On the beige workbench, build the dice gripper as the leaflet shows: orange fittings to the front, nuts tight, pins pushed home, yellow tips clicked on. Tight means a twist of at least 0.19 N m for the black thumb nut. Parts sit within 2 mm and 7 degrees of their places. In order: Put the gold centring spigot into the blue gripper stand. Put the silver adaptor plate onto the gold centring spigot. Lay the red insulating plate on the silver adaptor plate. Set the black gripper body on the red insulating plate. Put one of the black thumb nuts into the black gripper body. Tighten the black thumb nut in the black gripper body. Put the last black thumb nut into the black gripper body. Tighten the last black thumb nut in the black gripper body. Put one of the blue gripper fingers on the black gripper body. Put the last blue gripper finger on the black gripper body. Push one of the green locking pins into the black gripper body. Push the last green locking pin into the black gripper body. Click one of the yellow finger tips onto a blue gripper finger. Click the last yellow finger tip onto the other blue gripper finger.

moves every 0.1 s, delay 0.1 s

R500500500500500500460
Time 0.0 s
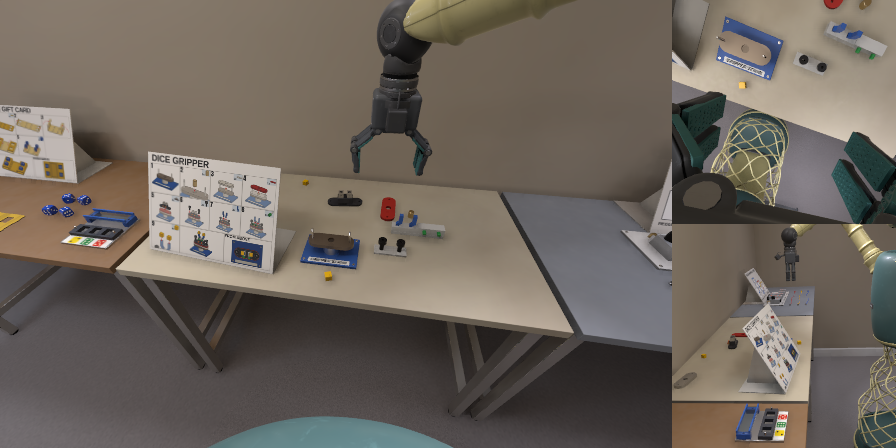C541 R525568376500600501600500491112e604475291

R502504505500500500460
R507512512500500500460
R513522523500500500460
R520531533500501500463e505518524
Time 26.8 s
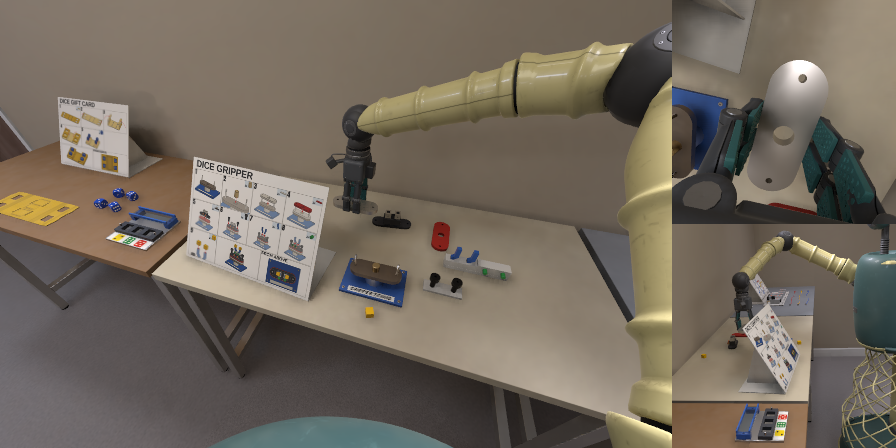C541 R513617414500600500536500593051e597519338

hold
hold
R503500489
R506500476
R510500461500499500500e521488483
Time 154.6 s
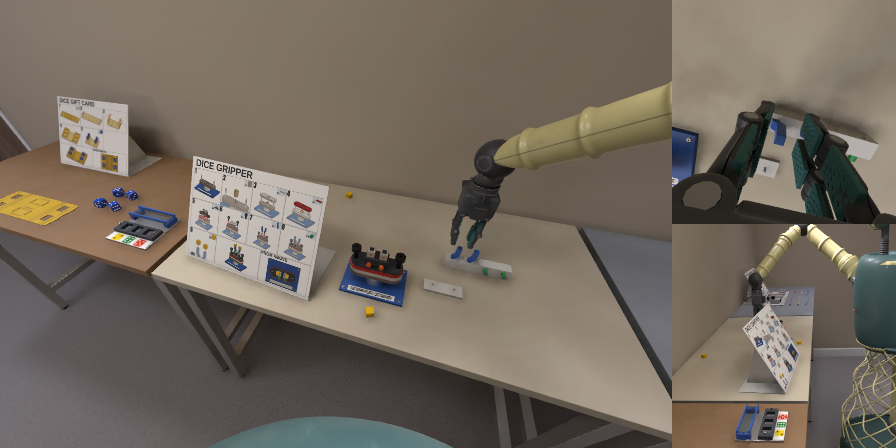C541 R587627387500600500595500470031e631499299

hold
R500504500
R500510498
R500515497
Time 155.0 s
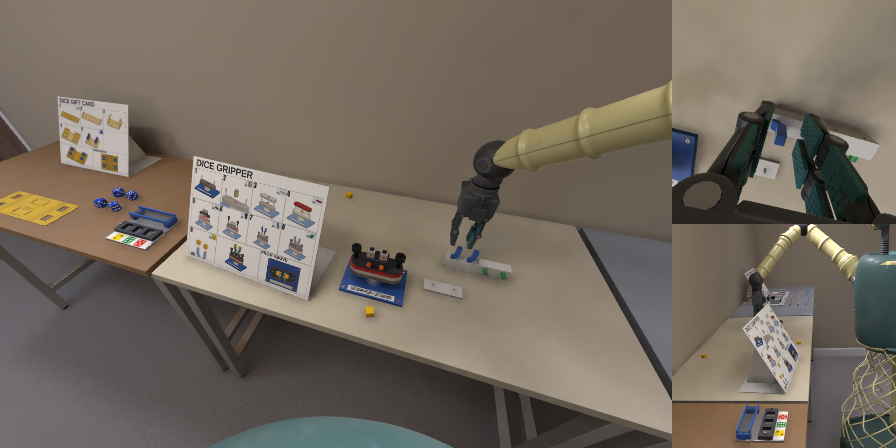C541 R587628387500600500595500469031e631499299

R499517499
R499514500
hold
R500500499
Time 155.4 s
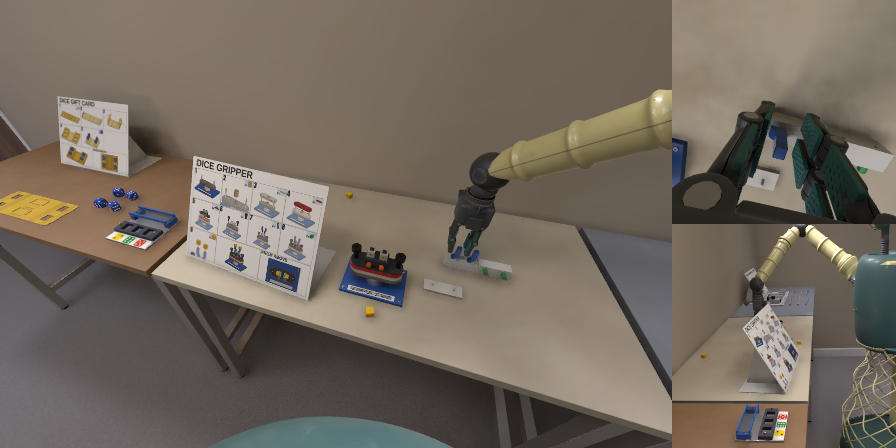C541 R587634386500600500595500470031e630501302

hold
hold
R499500500500500500475
hold
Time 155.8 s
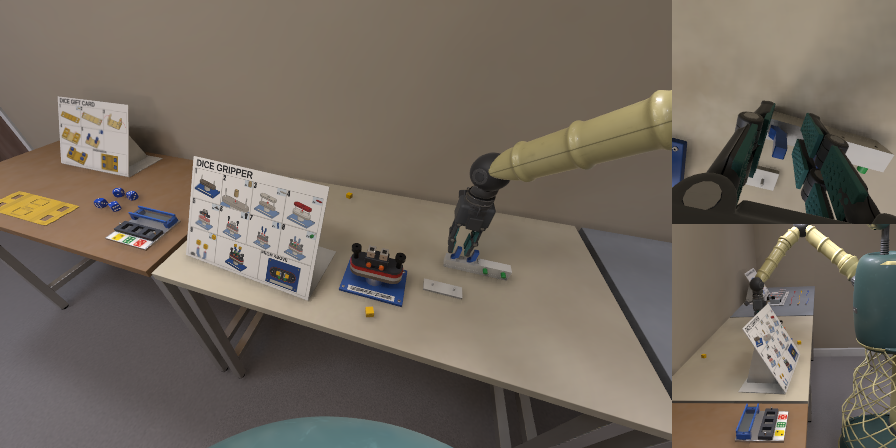C541 R587634386500600500595500470031e630501303

hold
hold
hold
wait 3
R500494500
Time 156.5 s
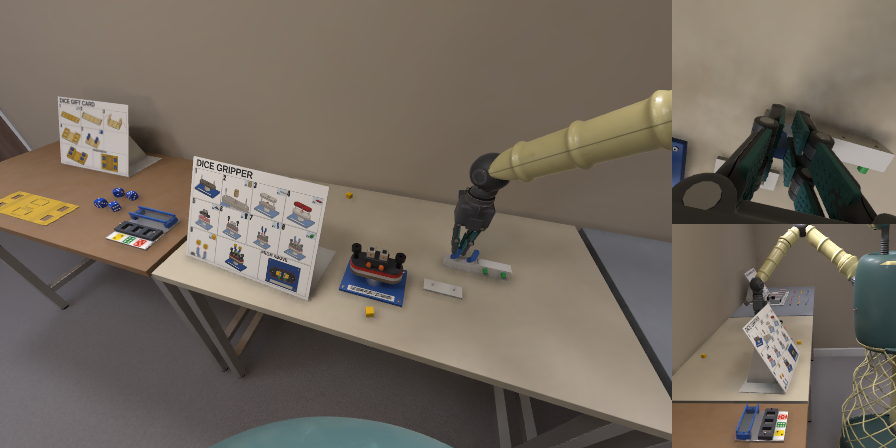C541 R587634386500600500595500470011e630501303

R500488500
R500485500e504497493
R498484499
R490480497
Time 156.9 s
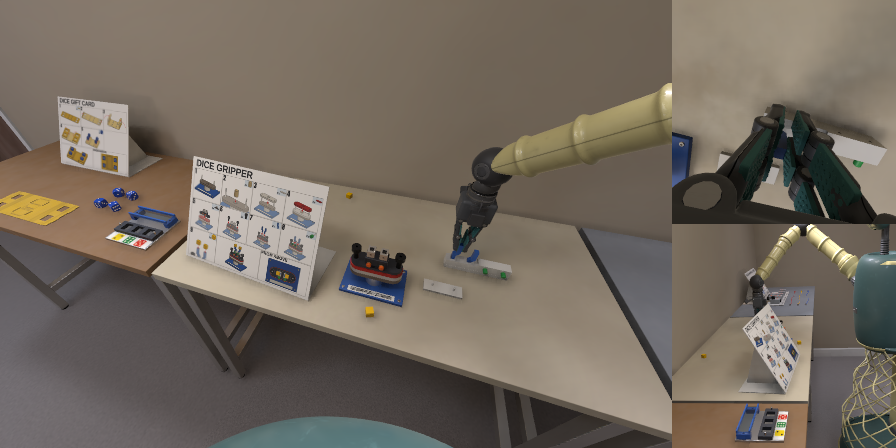C541 R587630386500600500595500470011e631500301

R479474494
R463469490e483480494
R451468486499500499500e478478495
R446470484e473477497
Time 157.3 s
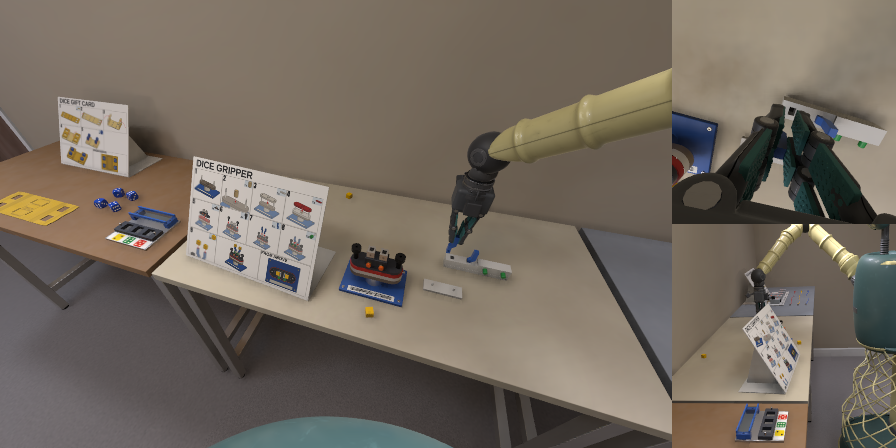C541 R576618383500600500595500470011e624491297

R444472483e471478497
R444472483e470478497
R444473483e470480497
R446478483e471483500
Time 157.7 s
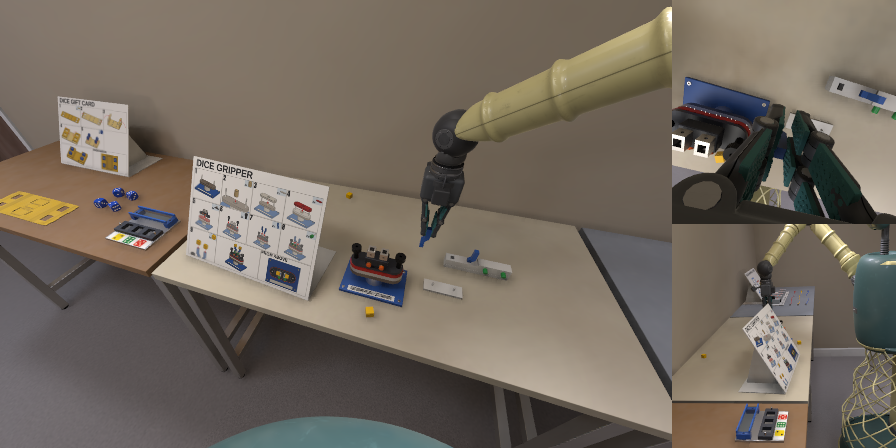C541 R554607376501600500595499470011e613483295

R451485485e472487502
R465498490e479494506
R479510494e486500509
R491511498e494503508
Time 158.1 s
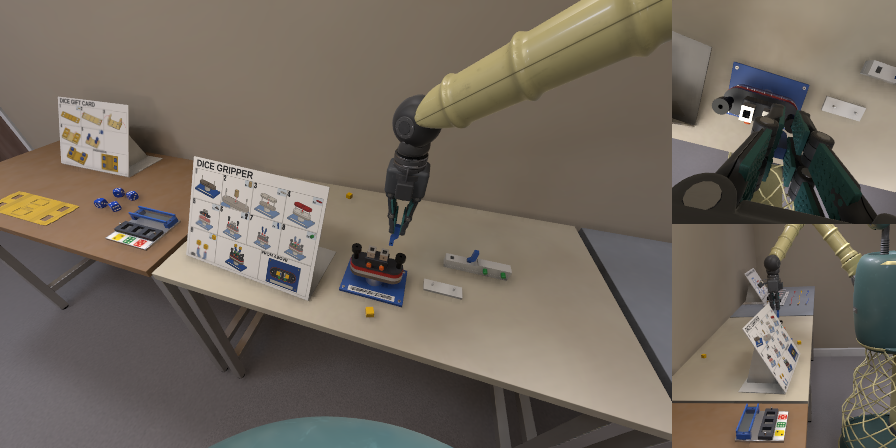C541 R535600370501600500595499470011e601476296

R498508500500500500500e498503505
R500504500e500502503
R499503499
hold
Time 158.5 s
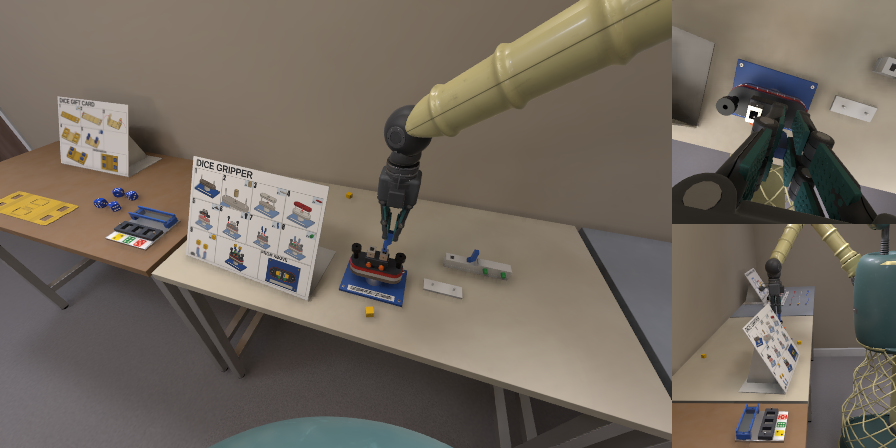C541 R532604369501600500595499470011e599477298

R500501500
hold
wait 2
R501500500
R502501501500501500500
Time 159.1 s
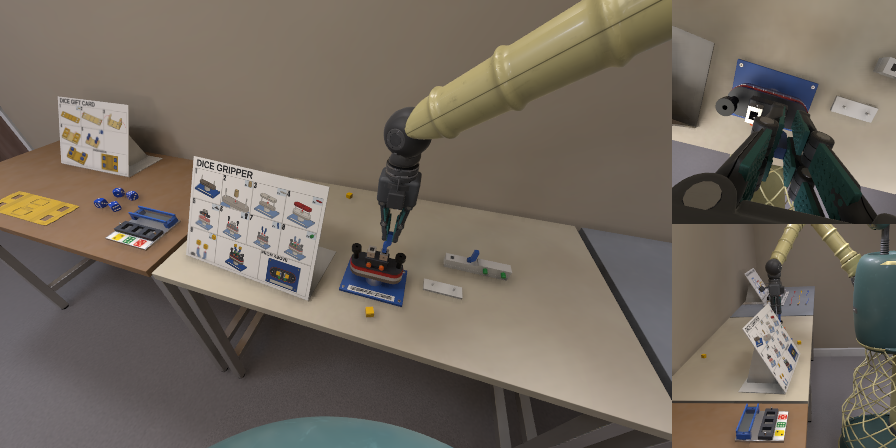C541 R532605369501600500595499470011e599477299

R501502501
R500502500
R499503500
R499504500
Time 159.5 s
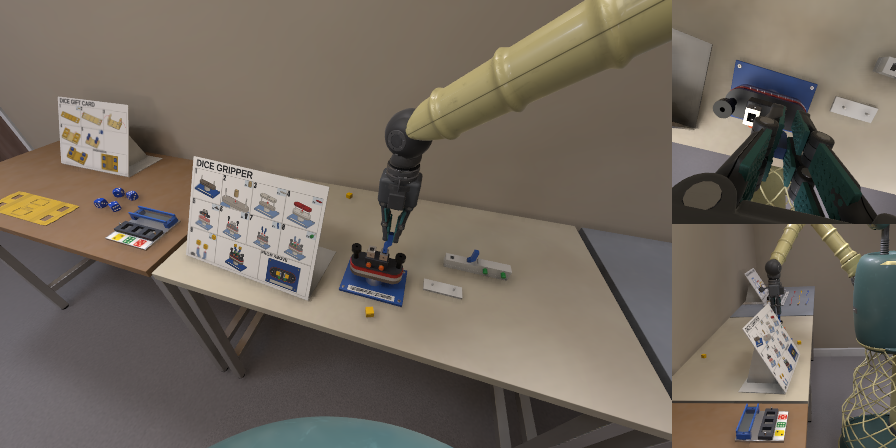C541 R533606370501600500595499469011e599478299

R500505500
R500508500
R500500500
hold
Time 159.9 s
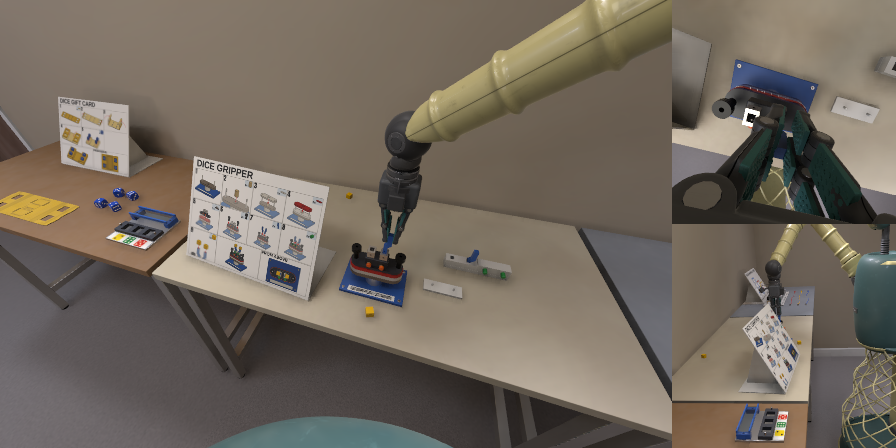C541 R533607370501600500595499469011e599478300

hold
hold
hold
hold
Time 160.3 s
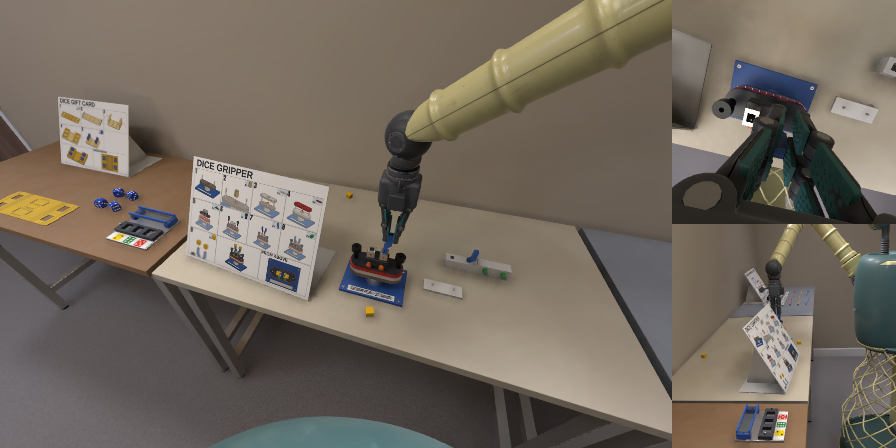C541 R533606370501600500595499469011e598477299

R499498499
hold
R500497500
R500496500
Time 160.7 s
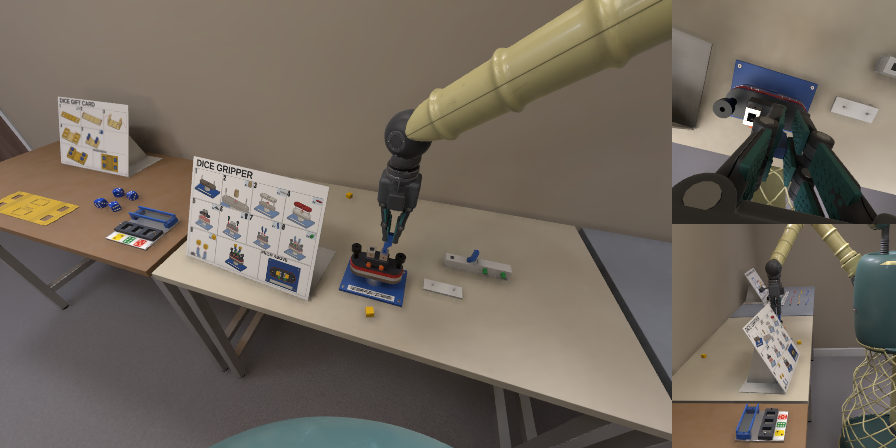C541 R532606370501600500595499469011e598477299

hold
R499498500
hold
hold
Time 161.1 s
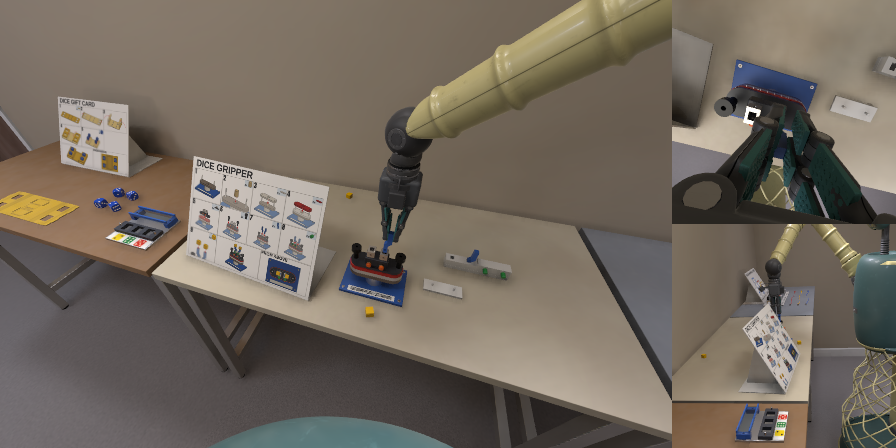C541 R532605370501600500595499469011e599477298

hold
R500500500
R500501500502500500500
R500502500
R500502499
